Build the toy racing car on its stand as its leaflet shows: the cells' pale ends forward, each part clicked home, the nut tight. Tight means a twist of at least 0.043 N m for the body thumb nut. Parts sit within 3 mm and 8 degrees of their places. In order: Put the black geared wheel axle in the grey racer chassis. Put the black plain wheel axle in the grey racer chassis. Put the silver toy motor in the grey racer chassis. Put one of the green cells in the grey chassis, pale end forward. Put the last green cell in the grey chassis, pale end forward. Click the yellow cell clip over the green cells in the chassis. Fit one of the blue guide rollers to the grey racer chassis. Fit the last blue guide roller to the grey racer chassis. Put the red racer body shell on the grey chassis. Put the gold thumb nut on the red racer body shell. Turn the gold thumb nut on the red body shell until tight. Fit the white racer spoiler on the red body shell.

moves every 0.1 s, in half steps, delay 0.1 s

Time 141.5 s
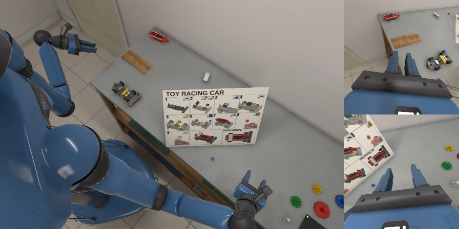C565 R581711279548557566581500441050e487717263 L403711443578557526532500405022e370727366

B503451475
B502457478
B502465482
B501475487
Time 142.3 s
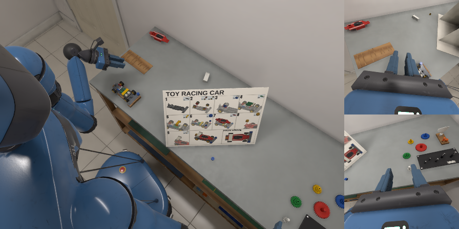C565 R599711239554557561575500433050e504717233 L439711420580557519523500403022e398727347

hold
hold
hold
hold
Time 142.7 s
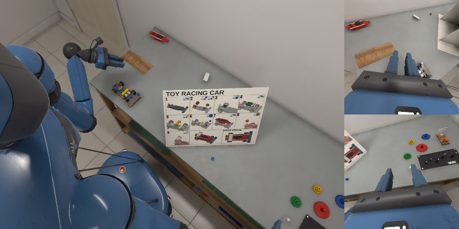C565 R598711240555557561575500433050e503717233 L438711421580557518522500403022e397727348

hold
hold
hold
R491504511500496500480
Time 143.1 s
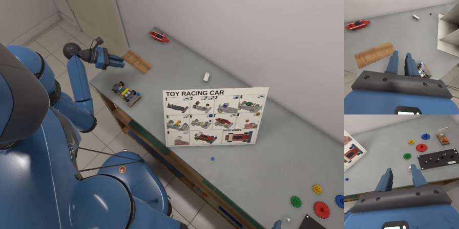C565 R598711240555557561575500433050e503717233 L438711421580557518522500403022e397727348

R481508527500492500500
R467514545500488500500
R456516557500484500500
R447522570500480500500
